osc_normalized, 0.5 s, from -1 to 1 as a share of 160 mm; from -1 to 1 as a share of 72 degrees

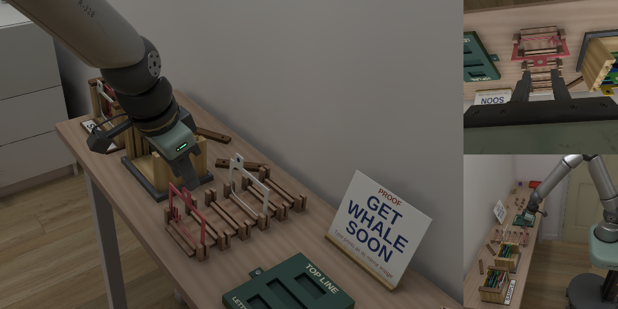R 560 31 140, 33 0 -94, 0 100 0, 32. Camera 253 -512 612, 49 66 -57, 82 -58 2

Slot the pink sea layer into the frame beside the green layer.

[0.005, 0.000, -0.060, 0.000, -0.001, 0.003, 0.41]
